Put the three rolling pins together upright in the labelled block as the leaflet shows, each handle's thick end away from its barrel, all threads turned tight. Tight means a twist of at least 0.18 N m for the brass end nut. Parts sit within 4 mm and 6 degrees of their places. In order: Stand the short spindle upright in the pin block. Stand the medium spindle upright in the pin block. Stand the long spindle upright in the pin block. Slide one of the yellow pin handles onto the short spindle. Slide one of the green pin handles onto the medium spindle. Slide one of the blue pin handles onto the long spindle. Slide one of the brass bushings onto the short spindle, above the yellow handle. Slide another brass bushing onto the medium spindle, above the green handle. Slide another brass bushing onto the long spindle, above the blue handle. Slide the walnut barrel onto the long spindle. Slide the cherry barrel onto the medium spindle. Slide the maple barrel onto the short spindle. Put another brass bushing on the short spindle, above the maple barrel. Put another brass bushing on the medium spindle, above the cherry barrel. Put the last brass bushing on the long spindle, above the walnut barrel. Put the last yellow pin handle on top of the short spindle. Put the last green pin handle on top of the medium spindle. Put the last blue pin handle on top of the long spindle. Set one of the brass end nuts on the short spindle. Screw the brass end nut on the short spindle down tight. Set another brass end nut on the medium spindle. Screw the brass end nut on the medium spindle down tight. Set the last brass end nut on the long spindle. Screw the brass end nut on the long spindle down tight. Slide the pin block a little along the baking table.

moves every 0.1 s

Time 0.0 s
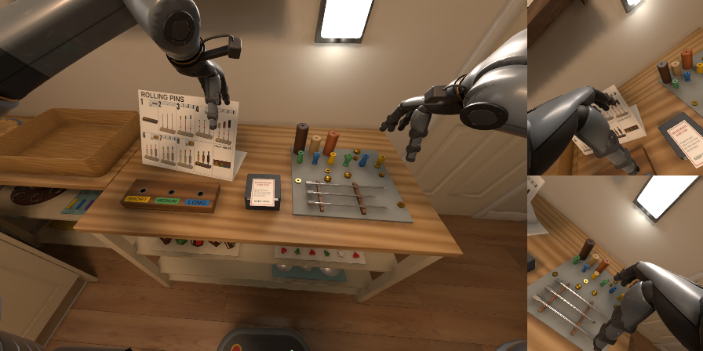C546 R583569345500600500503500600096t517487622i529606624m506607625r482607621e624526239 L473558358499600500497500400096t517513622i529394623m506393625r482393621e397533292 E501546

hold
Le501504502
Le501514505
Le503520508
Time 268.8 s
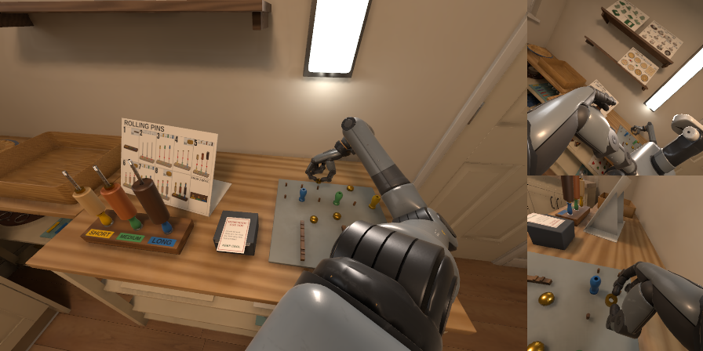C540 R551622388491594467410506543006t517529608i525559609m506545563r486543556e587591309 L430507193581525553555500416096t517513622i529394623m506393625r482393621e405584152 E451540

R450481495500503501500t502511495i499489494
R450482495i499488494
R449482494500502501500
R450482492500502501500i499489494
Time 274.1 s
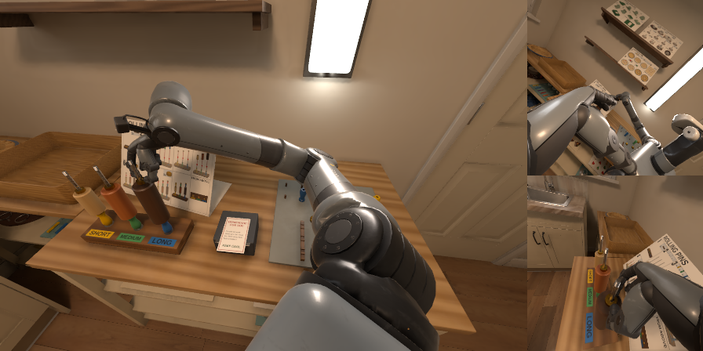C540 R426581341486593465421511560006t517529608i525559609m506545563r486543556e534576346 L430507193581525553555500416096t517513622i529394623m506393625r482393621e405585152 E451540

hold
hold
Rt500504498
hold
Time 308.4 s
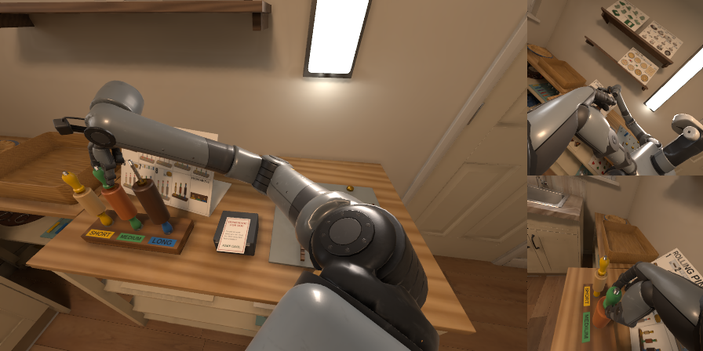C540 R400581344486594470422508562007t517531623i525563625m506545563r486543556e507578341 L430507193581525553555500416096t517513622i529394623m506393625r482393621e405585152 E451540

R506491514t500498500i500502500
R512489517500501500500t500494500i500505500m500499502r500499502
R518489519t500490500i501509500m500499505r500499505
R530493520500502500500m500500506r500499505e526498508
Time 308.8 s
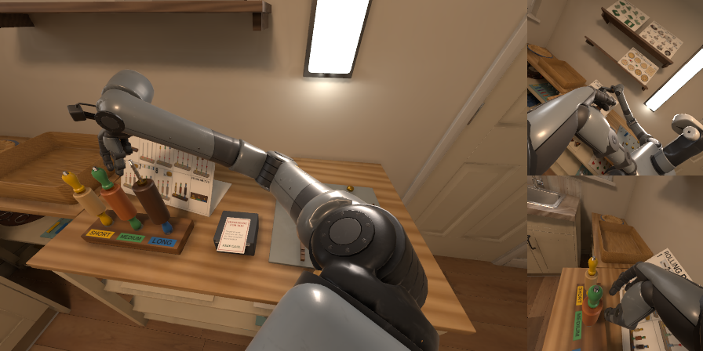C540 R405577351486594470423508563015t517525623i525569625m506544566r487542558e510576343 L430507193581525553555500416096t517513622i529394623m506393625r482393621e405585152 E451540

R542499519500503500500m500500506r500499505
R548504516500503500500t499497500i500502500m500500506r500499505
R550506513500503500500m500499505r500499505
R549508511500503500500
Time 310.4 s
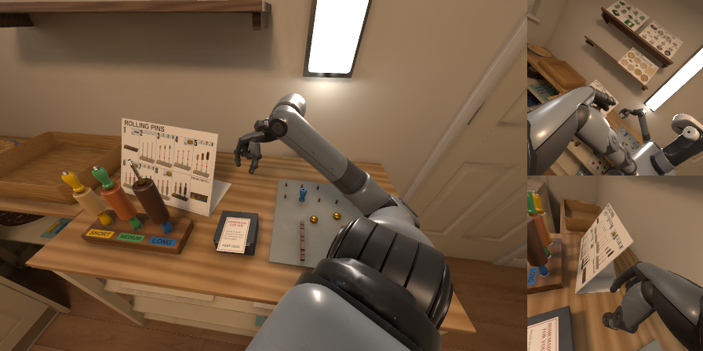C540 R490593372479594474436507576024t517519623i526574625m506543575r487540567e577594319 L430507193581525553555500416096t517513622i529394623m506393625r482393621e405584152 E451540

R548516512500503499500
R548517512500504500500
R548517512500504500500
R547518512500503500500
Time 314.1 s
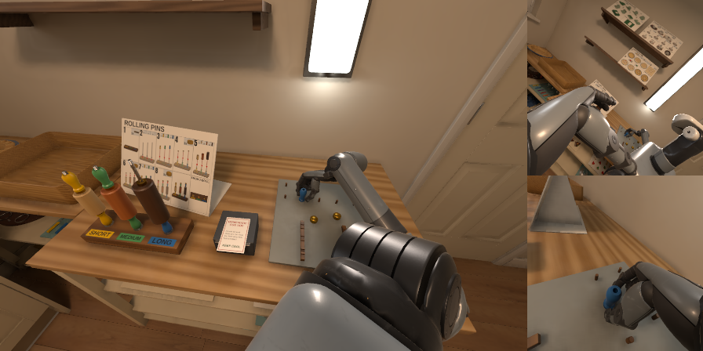C540 R541635380474594477449506586010t517528623i525565625m506543575r487540567e584608285 L430507193581525553555500416096t517513622i529394623m506393625r482393621e405584152 E451540

Rt501504499i500496499m500500499r500500499
Rt501509498i499490497m500500497r500500497
Rt501513497i499487496
Rt500508498i499491497m500500497r500500497
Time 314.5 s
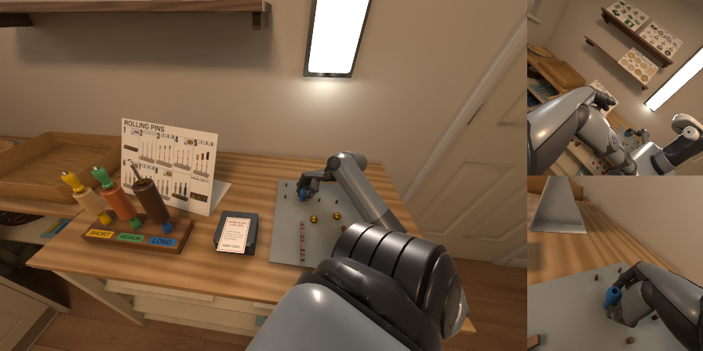C540 R541635380474594477449506586004t517532623i525562624m506544572r487541564e584608285 L430507193581525553555500416096t517513622i529394623m506393625r482393621e405584152 E451540

Rt501508498i499491497m500500497r500500497
Rm500500497r500500497
Rt502508498i499490497m500500497r500500497
Rm500500497r500500497
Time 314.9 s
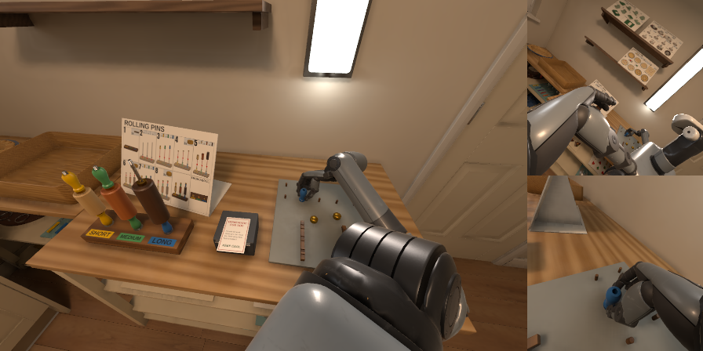C540 R541635380474594477449506586004t516532623i525562624m506544569r487541561e584608285 L430507193581525553555500416096t517513622i529394623m506393625r482393621e405584152 E451540

Rm500500497
Rm500500497r500501498
R501498499t503509497i499489496
R501491499m500501498r500501499
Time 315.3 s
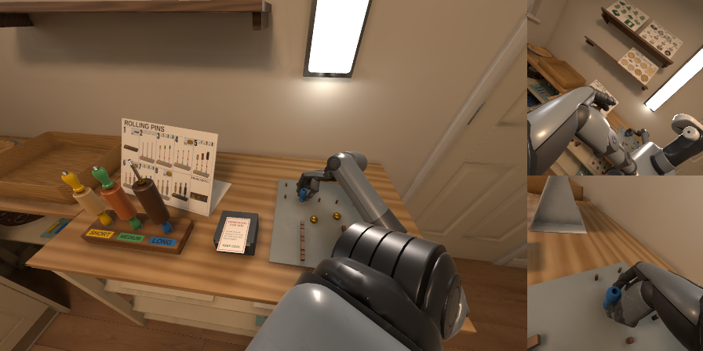C540 R541635380474594477449506586004t516533623i525562624m506544565r487541558e584608285 L430507193581525553555500416096t517513622i529394623m506393625r482393621e405584152 E451540

R500483500
R499478500500499500500r500501499
R496475499
R486471499500497500500
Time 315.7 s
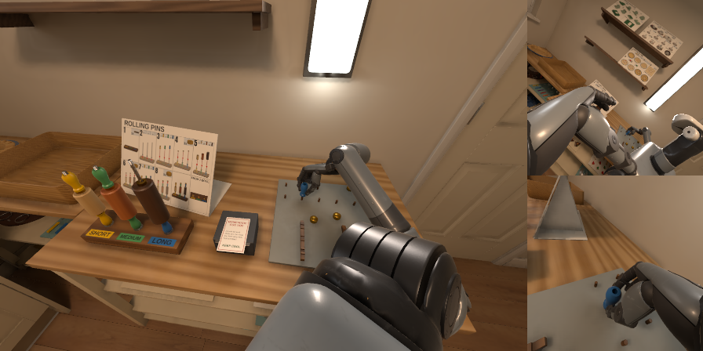C540 R541626380474594477448506585004t517532622i525562624m506545564r486542557e586606288 L430507193581525553555500416096t517513622i529394623m506393625r482393621e405584152 E451540

R474468498500495500500
R465468497500495500500
R459470496500495500500
R457472495499495500500
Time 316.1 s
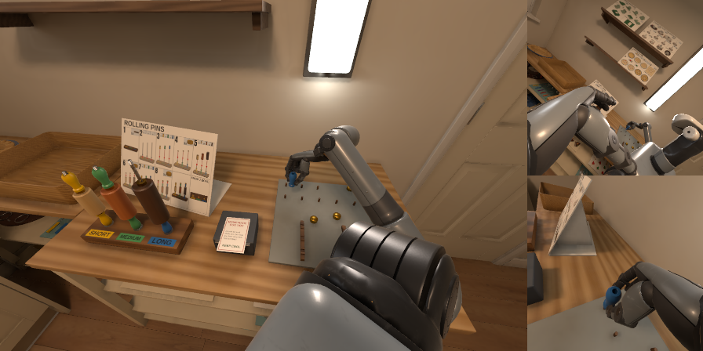C540 R526612379476594476442506581004t517532622i525562624m506545564r486543557e585603296 L430507193581525553555500416096t517513622i529394623m506393625r482393621e405584152 E451540

R457473494499495500500
R456474493500496500500
R456475492500496501500
R456476492500495501500
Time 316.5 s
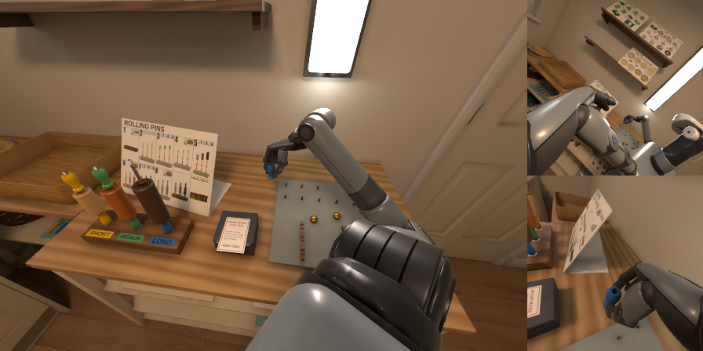C540 R507601376478594473437507577004t517532622i525562624m506545564r486543557e581599309 L430507193581525553555500416096t517513622i529394623m506393625r482393621e405584152 E451540

R456476491500495500500
R455476490500495500500
R455476489500495501500
R456477488500496501500
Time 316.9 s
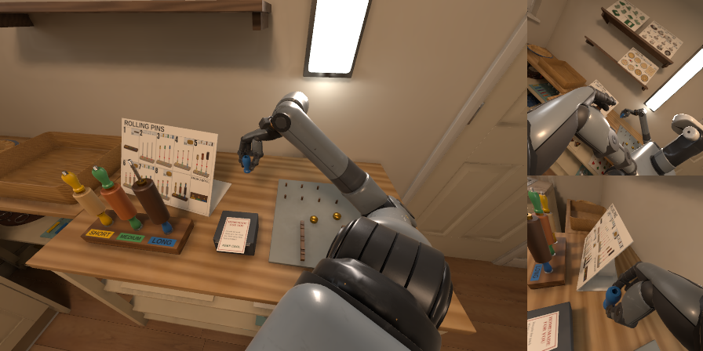C540 R487590371481594472431507572004t517532622i525562624m506545564r486543557e574593322 L430507193581525553555500416096t517513622i529394623m506393625r482393621e405584152 E451540

R457477487500496501500
R457476485500496501500
R458476484500496501500
R458476484500496501500
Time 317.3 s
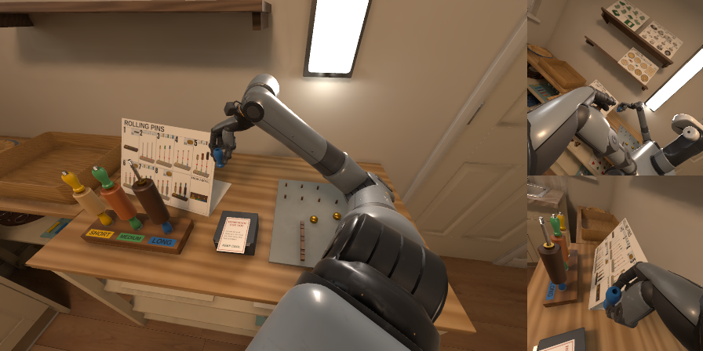C540 R468580365482594471426507567005t517532622i525562624m506545564r486543557e564584334 L430507193581525553555500416096t517513622i529394623m506393625r482393621e405584152 E451540

R459475483500496501500
R459474481500497501500
R459474479500497501500
R460475478500497501500
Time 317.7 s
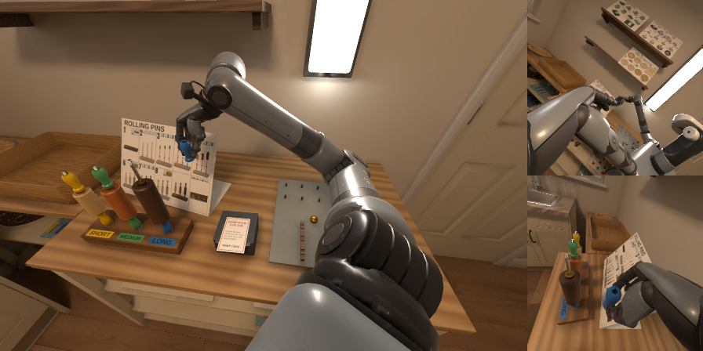C540 R450568357484594470423507564005t517532622i525562624m506545564r486543557e550575343 L430507193581525553555500416096t517513622i529394623m506393625r482393621e405584152 E451540

R462474478
R464474478
R468476479
R476482484
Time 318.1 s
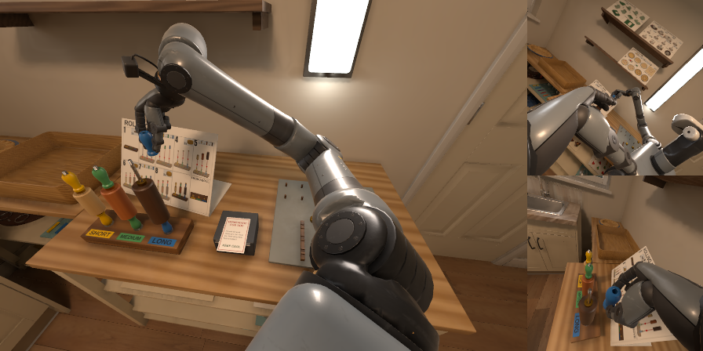C540 R434557348484594470422507562005t517532622i525562624m506545564r486543557e533567348 L430507193581525553555500416096t517513622i529394623m506393625r482393621e405584152 E451540

R485488490
R493494495
hold
hold
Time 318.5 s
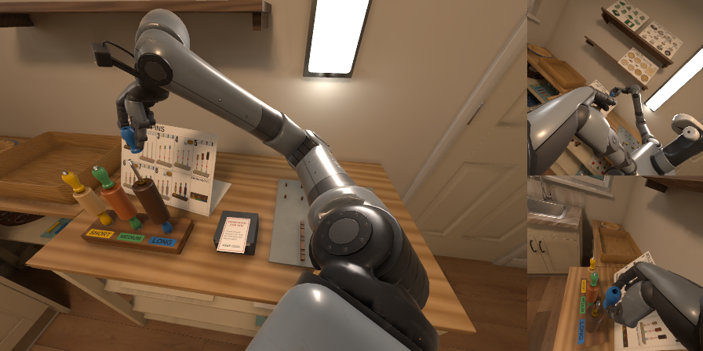C540 R430554345484594470422507562005t517532622i525562624m506545564r486543557e528565348 L430507193581525553555500416096t517513622i529394623m506393625r482393621e405584152 E451540

hold
R495501495
R490502490
R490503490499500500500
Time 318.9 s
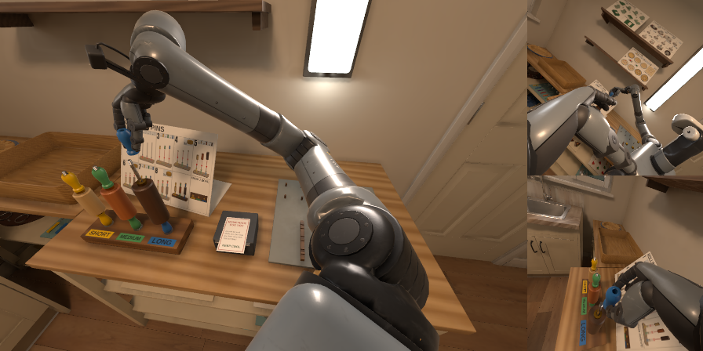C540 R428555343484594470422507562005t517532622i525562624m506545564r486543557e526565348 L430507193581525553555500416096t517513622i529394623m506393625r482393621e405584152 E451540

R494504493
R497506497
R500506499
R501506500
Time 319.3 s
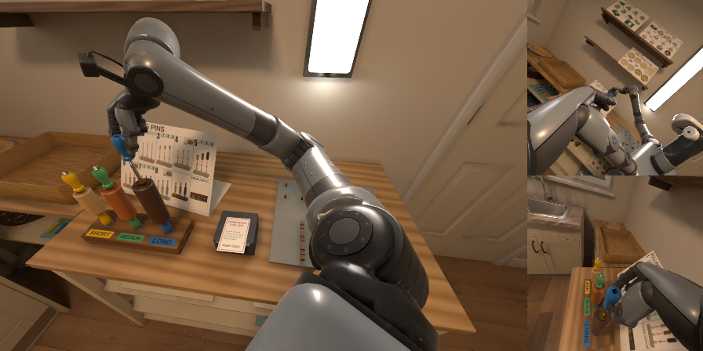C540 R426557341484594469422507562005t517532622i525562624m506545564r486543557e526567348 L430507193581525553555500416096t517513622i529394623m506393625r482393621e405584152 E451540

R500505500
R500505500
R500505500
hold
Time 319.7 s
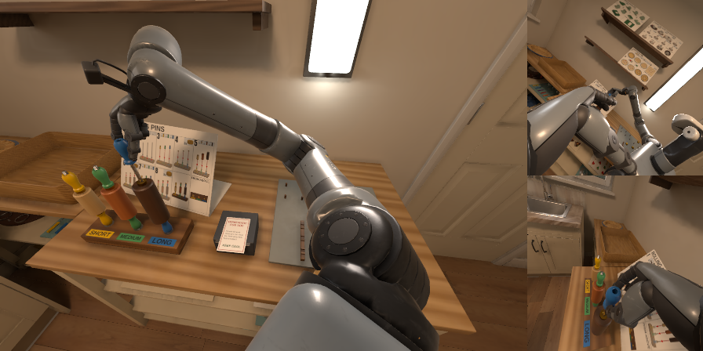C540 R426560341483594469422507562005t517532622i525562624m506545564r486543557e527568348 L430507193581525553555500416096t517513622i529394623m506393625r482393621e405584152 E451540

hold
hold
R500509500
R500518500
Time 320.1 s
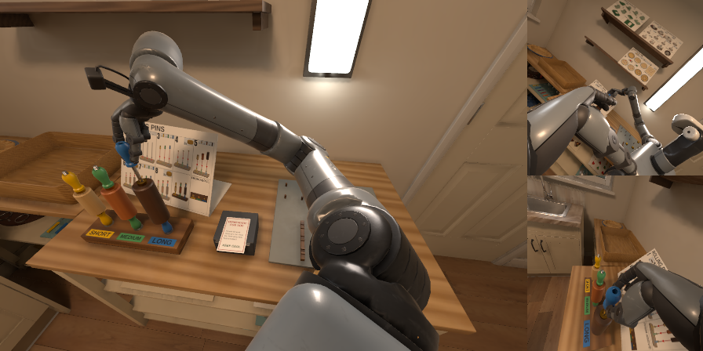C540 R426562341483594469422507562005t517532622i525562624m506545564r486543557e527569348 L430507193581525553555500416096t517513622i529394623m506393625r482393621e405584152 E451540

R501523500
R501523500
R500519500
R500514499
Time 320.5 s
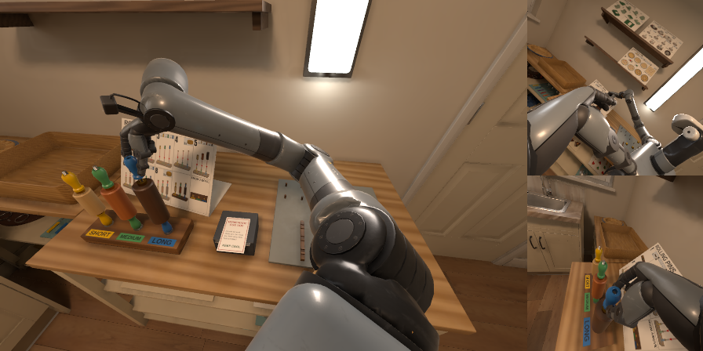C540 R426571341483594469422507562005t517532622i525561624m506545564r486543557e530573347 L430507193581525553555500416096t517513622i529394623m506393625r482393621e405584152 E451540

R500511499
R500508500
hold
R500501500
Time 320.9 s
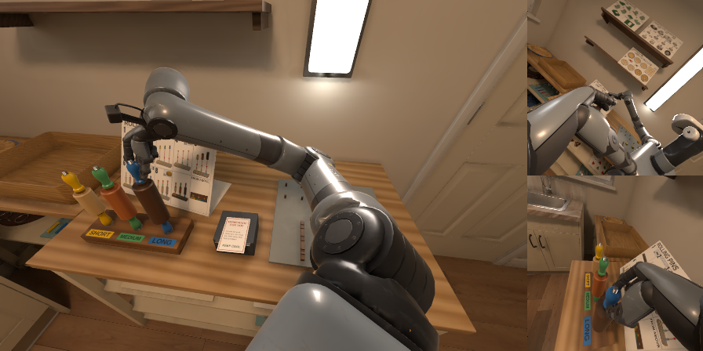C540 R426574341483594469422507562004t517532622i525561624m506545564r486543557e532575346 L430507193581525553555500416096t517513622i529394623m506393625r482393621e405584152 E451540

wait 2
R500500501t501505499i500495499
R501500501t500499500i500499500
R501500501i500501500
R501499502t500499500i500501500
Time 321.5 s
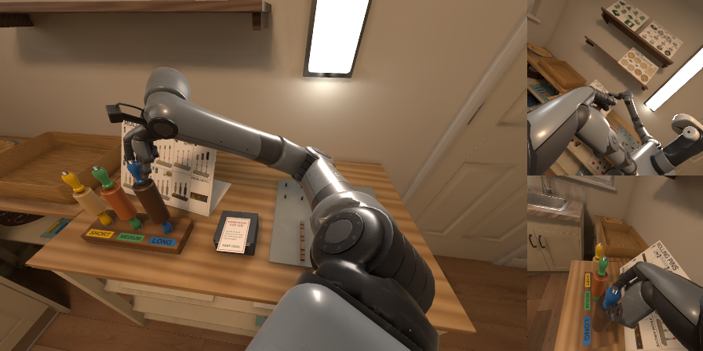C540 R426574341483594469422507562007t517530623i525562624m506545564r486543557e532575346 L430507193581525553555500416096t517513622i529394623m506393625r482393621e405584152 E451540

R503495507t500498500i500502500
R506491512t500497500i500503500
R508487515t500490500i501509500m500499504r500499504
R509483514t500491501m500499507r500498506
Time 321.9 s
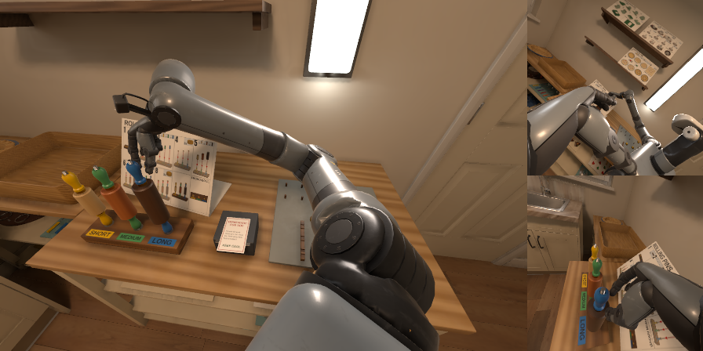C540 R428570346483594469422507562013t517526623i525567624m506544565r487542558e533573346 L430507193581525553555500416096t517513622i529394623m506393625r482393621e405584152 E451540

R507473508t500493501i500507501m500499507r500498507
R504462500m500500506r500499505
R499456493t500498500m500500504r500500504
R495454488
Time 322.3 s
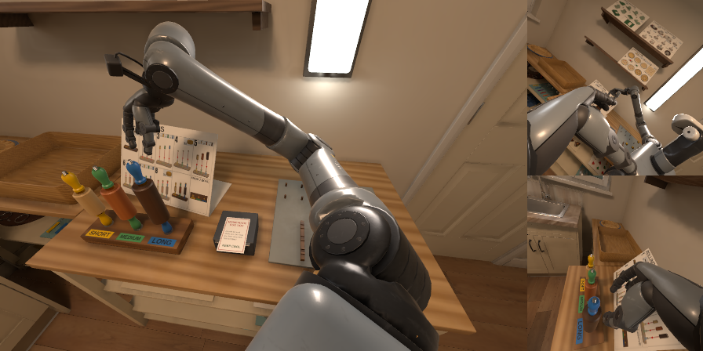C540 R430555346483593469422507562023t516519624i526574625m506543573r487540565e529566348 L430507193581525553555500416096t517513622i529394623m506393625r482393621e405584152 E451540

R492457487m500500502
R491462489
R493472491
R495481494
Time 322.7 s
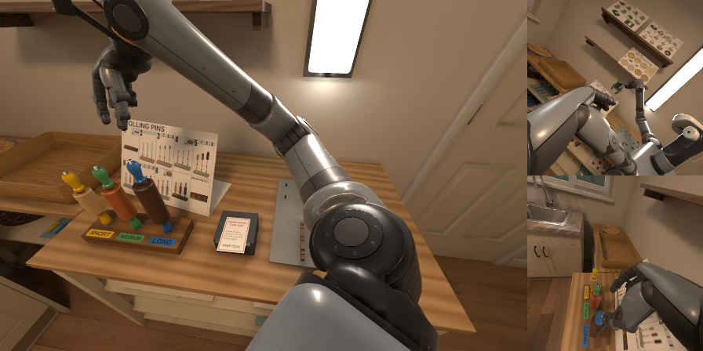C540 R427539342484594469422507562023t516519623i526574625m506543575r487541566e519556349 L430507193581525553555500416096t517513622i529394623m506393625r482393621e405584152 E451540

R497491498
hold
hold
R501500500
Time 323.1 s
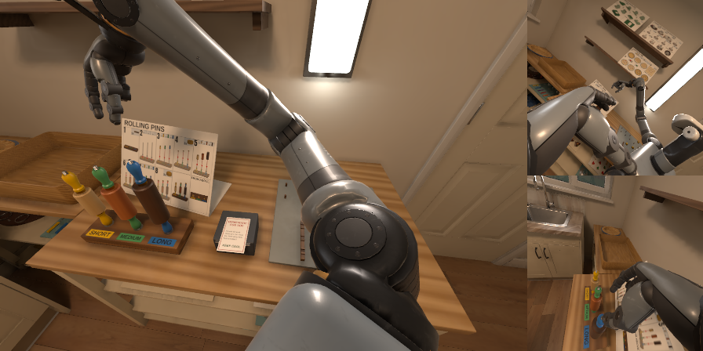C540 R426537341484594469422507562023t516519623i526574625m506543575r487541566e518555348 L430507193581525553555500416096t517513622i529394623m506393625r482393621e405584152 E451540

hold
L500499500
L500498500
Re500499500 L500496500e500496500
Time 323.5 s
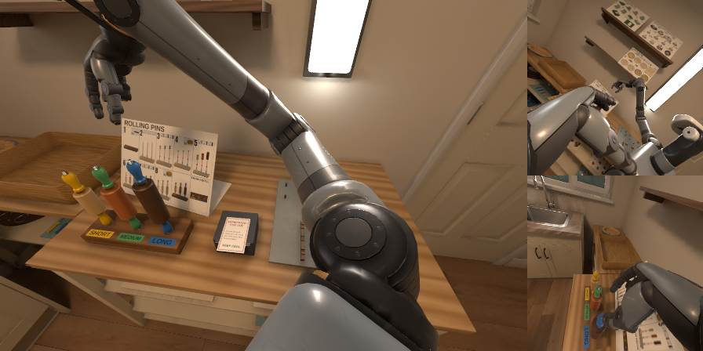C540 R426537341483594469422507562023t516519623i526574625m506543575r487541566e518555348 L430506193581525553555500416096t517513622i529394623m506393625r482393621e405584152 E451540

R500501500e501498500 L501494500e501494500
Re503497500 L501493500e501493500
Re503496500 L500492500e500492500
Re504495500 L500490500e500490500
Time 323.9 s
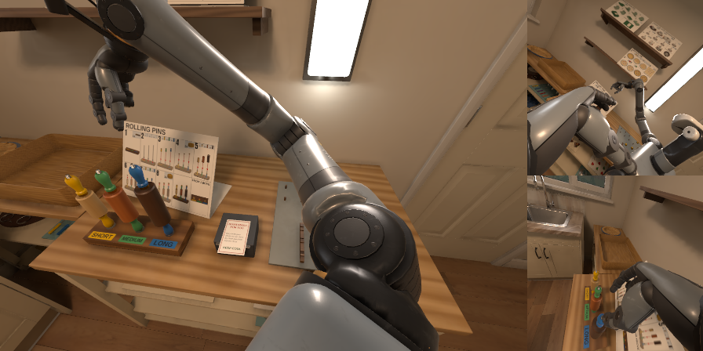C540 R426540341483594469422507562023t516519623i526574625m506543575r487541566e519557348 L430507193581525553555500416096t517513622i529394623m506393625r482393621e405584152 E451540

Re504495500 L500488500e500488500
Re505494499 L500487500e500487500
Re505494500 L500486500e500487501
Re505493500 L501485500e500485501
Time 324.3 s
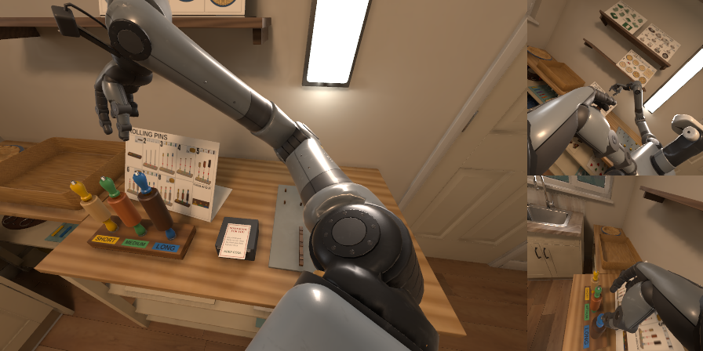C540 R426546341484594469422507562023t516519623i526574625m506543575r487541566e521561348 L430507193581525553555500416096t517513622i529394623m506393625r482393621e405584152 E451540

Re506493500 L501484500e500484500
Re506492499 L500482500e500483500
Re507491499 L500482500e500482500
Re507491499 L500481500e500481500
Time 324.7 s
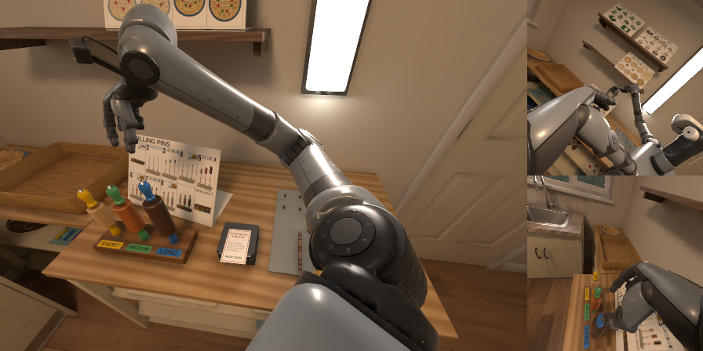C540 R426554341483594469422507562023t516519623i526574625m506543575r487541566e524565348 L430507193581525553555500416096t517513622i529394623m506393625r482393621e405584152 E451540

Re507491499 L500479500e500480500
Re507490498 L500479500e500479500
Re507490498 L500479500e500479500
Re507490498 L501478500e500479499
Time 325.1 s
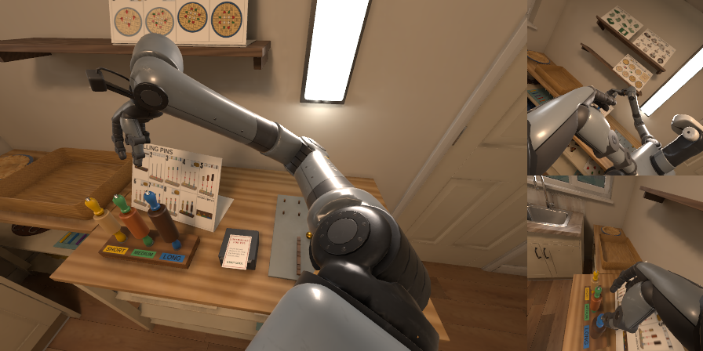C540 R426563341484594469422507562023t516519623i526574625m506543575r487541566e528570347 L430506193581525553555500416096t517513622i529394623m506393625r482393621e405584152 E451540

Re507489498 L501477500e499477499
Re507489498 L500477500e499478499
Re506490498 L500479500e500479500
Re506489497 L500480500e500480500
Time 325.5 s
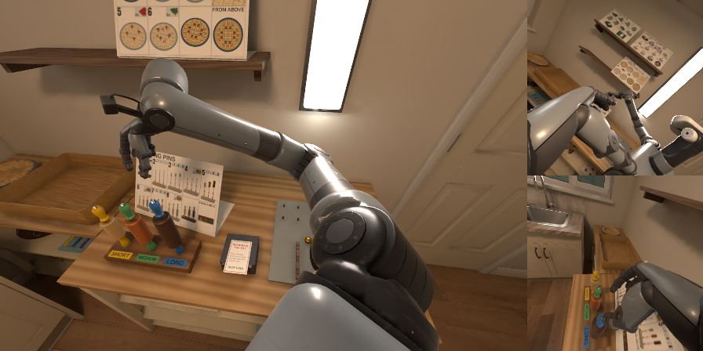C540 R426571341483594469422507562023t516519623i526574625m506543575r487541566e531574346 L430505193581525553555500416096t517513622i529394623m506393625r482393621e404583152 E451540

Re506489497 L500480500e500480500
R500500500e506489497 L500481500e500481500
Re506489497 L500481500e500481500
Re506489497 L500481500e500481500
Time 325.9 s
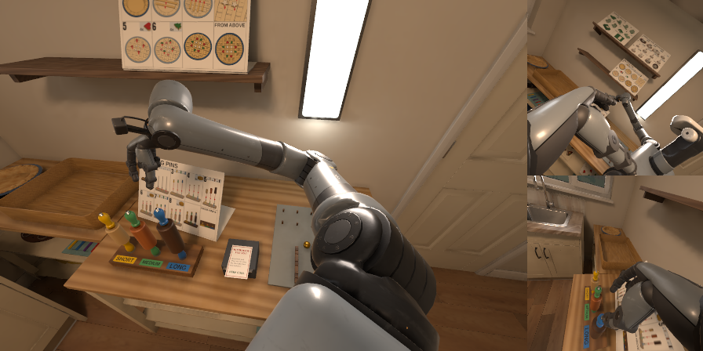C540 R426580341484594469422507562023t516519623i526574625m506543575r487541566e534578345 L430505193581525553555500416096t517513622i529394623m506393625r482393621e404583152 E451540

Re505489497 L500481500e500481500
Re505489497 L500481500e500481500
Re505489497 L501481500e500482500
Re505488497 L501482500e500482500
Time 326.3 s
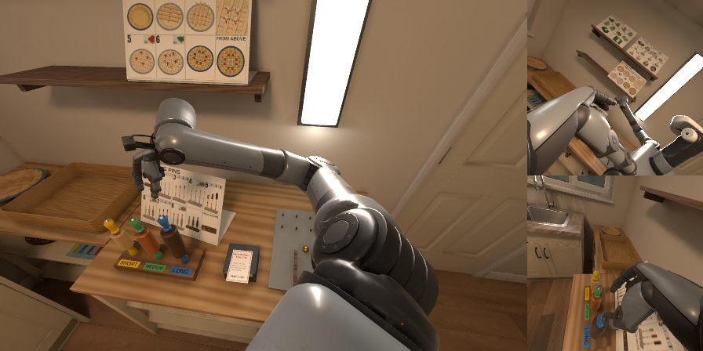C540 R426588341484594469422507562023t516519623i526574625m506543575r487541566e536581344 L430505193581525553555500416096t517513622i529394623m506393625r482393621e404583152 E451540

Re505489497 L500483500e500483501
R500499500e504489496 L500482500e500482500
Re504488496 L500482500e501482500
Re505487496 L500484500e501484501
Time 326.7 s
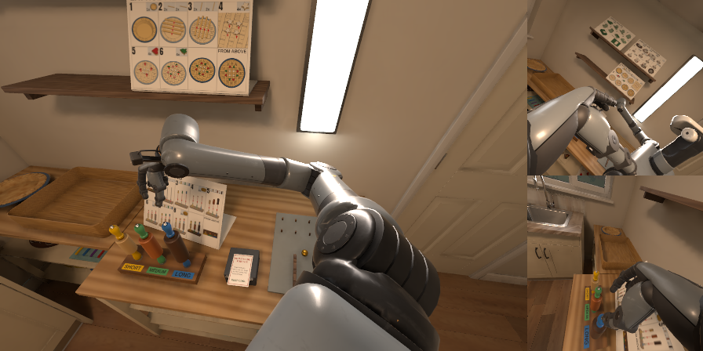C540 R426597341484594469422507562023t516519623i526574625m506543575r487541566e538584342 L430505193581525553555500416096t517513622i529394623m506393625r482393621e404583152 E451540

Re505487496 L500485500e501485502
Re504489496 L500486500e501486501
Re503492497 L500488500e501488500
R500499500e502493498 L500489500e500489500
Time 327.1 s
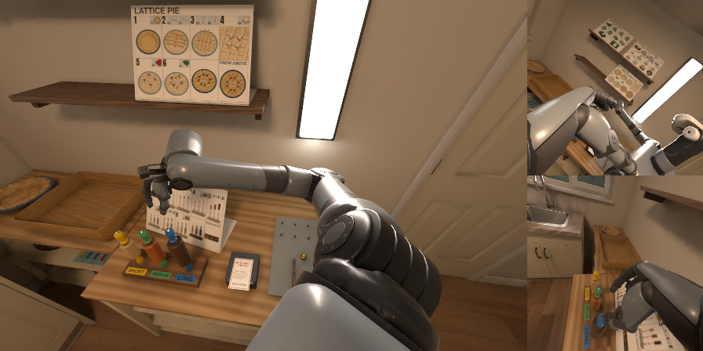C540 R426605341484594469422507562023t516519623i526574625m506543575r487541566e540587341 L430507193581525553555500416096t517513622i529394623m506393625r482393621e405585152 E451540

Re501494498 L500490500e500490500
L500491500e500491500
L501493500
Re501496500 L501495500e500495500
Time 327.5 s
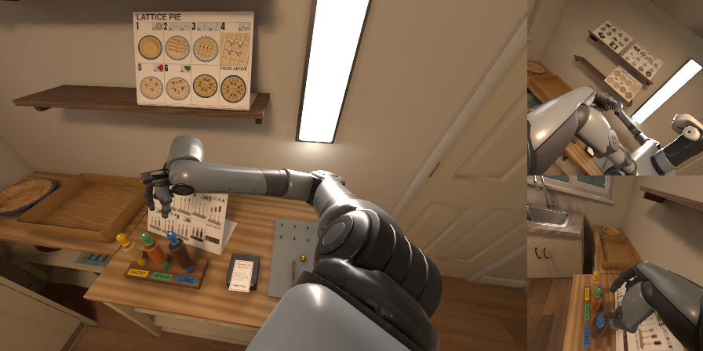C540 R426608341484594469422507562023t516519623i526574625m506543575r487541566e541589340 L430507193581525553555500416096t517513622i529394623m506393625r482393621e405585152 E451540

L500496500
hold
L500499500
hold
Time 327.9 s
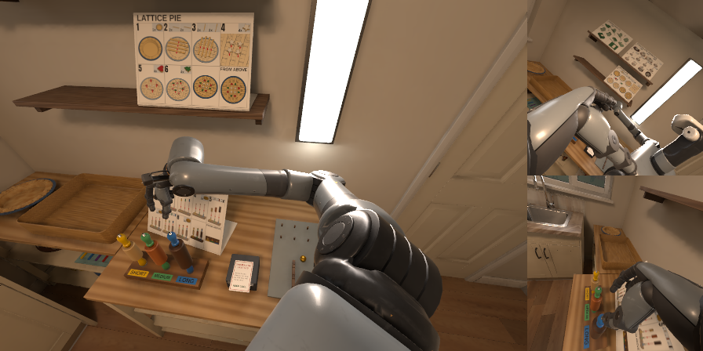C540 R426609341484594469422507562023t516519623i526574625m506543575r487541566e541589340 L430506193581525553555500416096t517513622i529394623m506393625r482393621e405584152 E451540

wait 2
B500500506
B500500512
B500500514
B501500511
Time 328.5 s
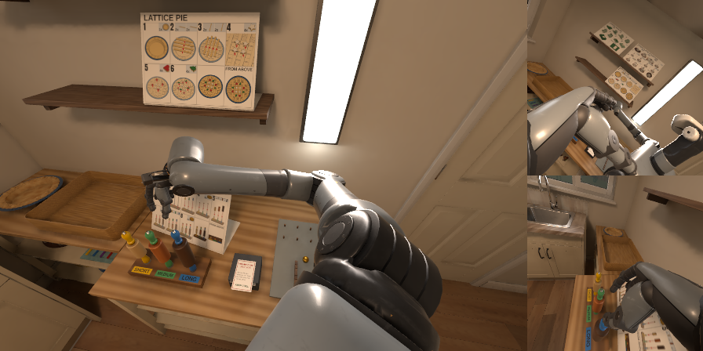C540 R426609341484594469422507562023t516519623i526574625m506543575r487541566e541589340 L430506193581525553555500416096t517513622i529394623m506393625r482393621e405584152 E451540

B502500517
L500500500 B504500533
R499500500 B507500550
B509500560
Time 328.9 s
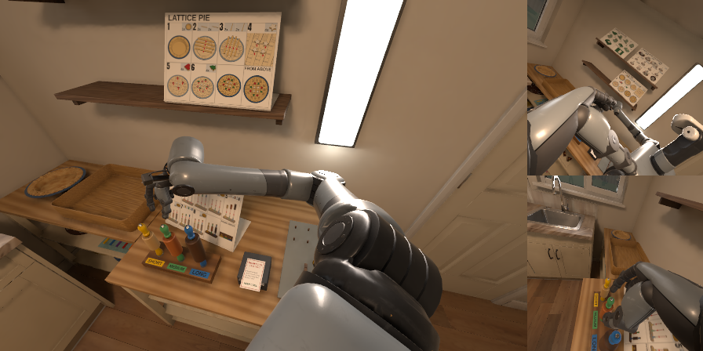C540 R426608341483594469422507562023t516519623i526574625m506543575r487541566e540589339 L430506193581525553555500416096t517513622i529394623m506393625r482393621e404584152 E451540

R497500498500499499500 L497500498 B509500562
B508500558
R501499499500500500500 B506500546
R503499501 B504500529
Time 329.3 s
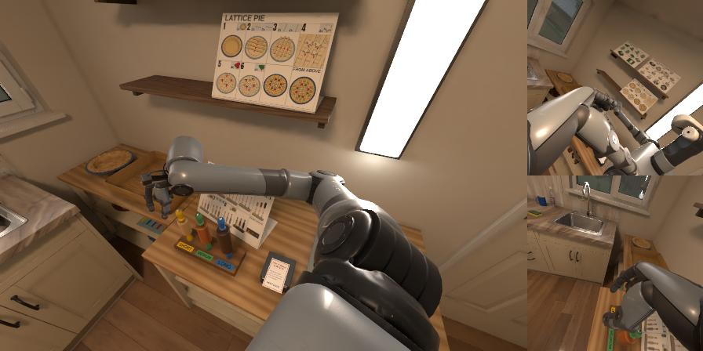C540 R426609341485594469422508562023t516519623i526574625m506543575r487541566e541588340 L430507192581524553555500416096t517513622i529394623m506393625r482393621e406584152 E451540

hold
R504500502
R502500502
hold
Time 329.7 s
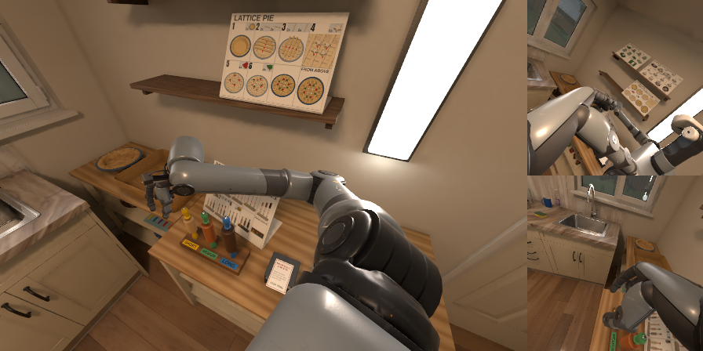C540 R426608341484594469422507562023t516519623i526574625m506543575r487541566e540588340 L430506193581525553555500416096t517513622i529394623m506393625r482393621e404584152 E451540

L499500500
hold
hold
hold
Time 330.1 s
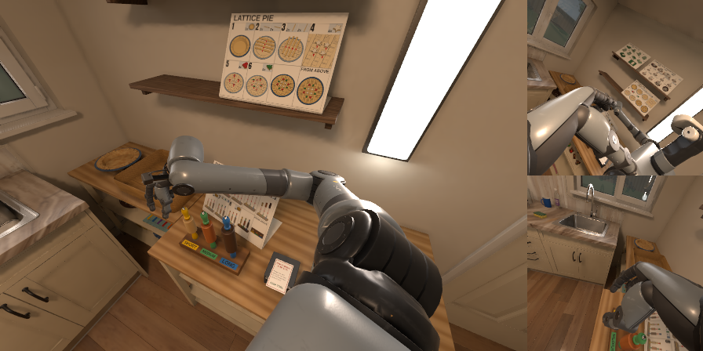C540 R426608341484594469422507562023t516519623i526574625m506543575r487541566e541588340 L430506193581525553555500416096t517513622i529394623m506393625r482393621e405584152 E451540

hold
hold
E496503
E477515
